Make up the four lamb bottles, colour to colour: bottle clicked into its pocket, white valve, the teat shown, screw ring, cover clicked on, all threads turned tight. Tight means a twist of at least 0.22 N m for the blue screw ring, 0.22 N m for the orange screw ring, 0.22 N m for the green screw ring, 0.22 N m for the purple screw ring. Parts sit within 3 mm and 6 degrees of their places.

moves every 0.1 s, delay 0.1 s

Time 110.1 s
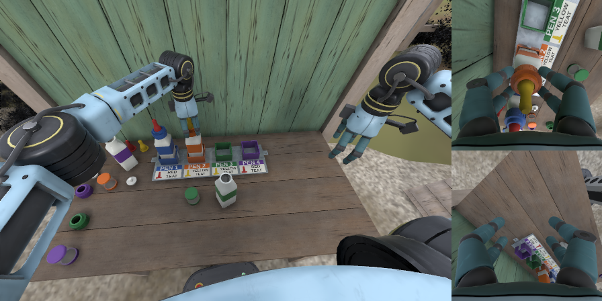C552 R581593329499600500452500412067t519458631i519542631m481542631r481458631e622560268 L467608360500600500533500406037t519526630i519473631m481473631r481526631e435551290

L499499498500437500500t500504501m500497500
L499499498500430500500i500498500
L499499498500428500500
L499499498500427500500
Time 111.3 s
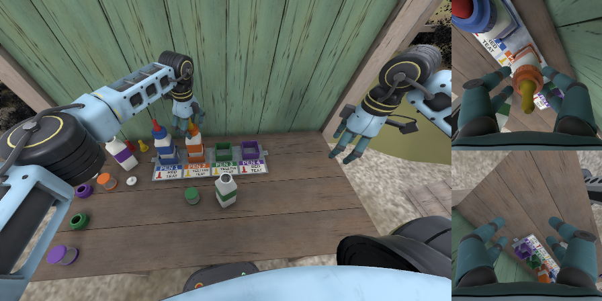C552 R581593329499600500452500412067t519458631i519542631m481542631r481458631e622560268 L467608360500600500539500592046t519531631i519468631m481469631r481532631e435551290

L500499498500427500500
L499500498500428500500
L499500498500428500500
L499500498500427500500
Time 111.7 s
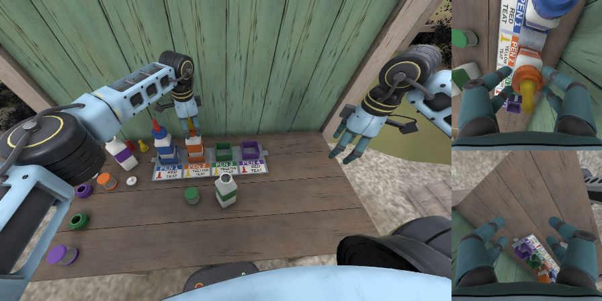C552 R581593329499600500452500412067t519458631i519542631m481542631r481458631e622560268 L467608360500600500448500585046t519531631i519468631m481469631r481532631e435551290

L499499498500427500500
L499499498500427500500
L499499498500427500500
L499499498500431500500
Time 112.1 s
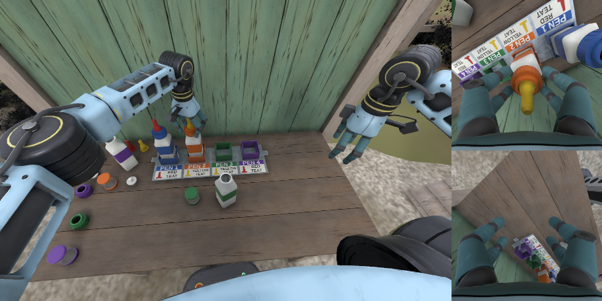C552 R581593329499600500452500412067t519458631i519542631m481542631r481458631e622560268 L467608360500600500404500527046t519531631i519468631m481469631r481532631e435551290

L499499499500451500500
L499499499500473500500
hold
hold
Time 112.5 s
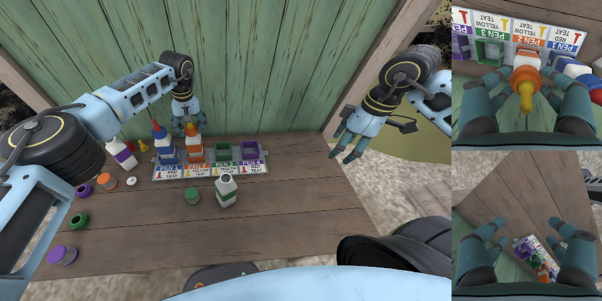C552 R581593329499600500452500412067t519458631i519542631m481542631r481458631e622560268 L467608360500600500403500475046t519531631i519468631m481469631r481532631e436551290

hold
hold
L499500498t500489500i500511500m500510500r500489500
L499501498t500497500i500505500m500504500r500495499
Lt500496500m500503500r500496500
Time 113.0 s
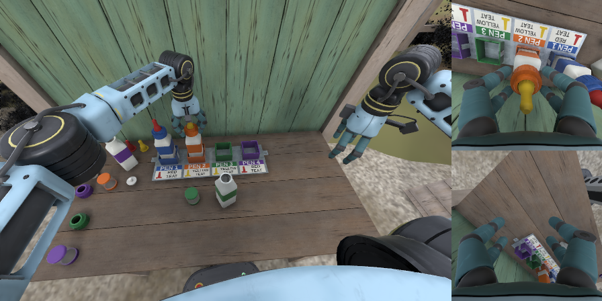C552 R581593329499600500452500412067t519458631i519542631m481542631r481458631e622560268 L467608360500600500404500473042t519529631i519471631m481471631r481529632e436551290

Lt500499500i500501500r500498500
Lt500494499i500506499m500506499r500493499
L499500498500504500500t500494498i500509498m500509498r500491498
L500500498500524500500t500494498i500510498m500510498r500490497
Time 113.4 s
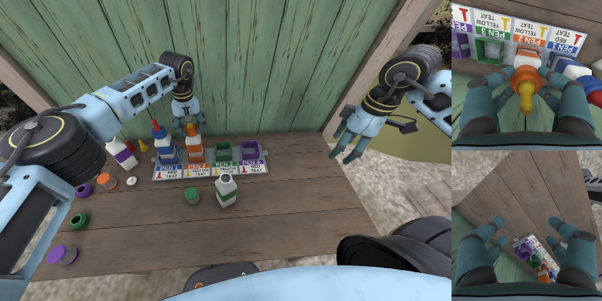C552 R581593329499600500452500412067t519458631i519542631m481542631r481458631e622560268 L467608360500600500404500474032t519523631i519475631m481474631r481524631e436551290

L500500498500546500500
L499499498500563500500
L499499497500570500500t499494499i500510498m500510498r500490498
L499499497500572500500i500511497m500512497r500489497
